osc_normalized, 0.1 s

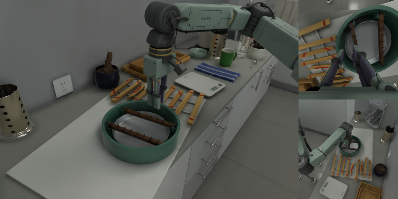R 637 14 107, 0 1 -100, 24 97 0, 24. Base. Camera 402 524 467, 39 -74 -54, -88 -48 2

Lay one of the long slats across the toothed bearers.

[-0.078, -0.127, -0.013, -0.002, 0.003, -0.271, 0.56, 0.000, 0.000, 0.000]
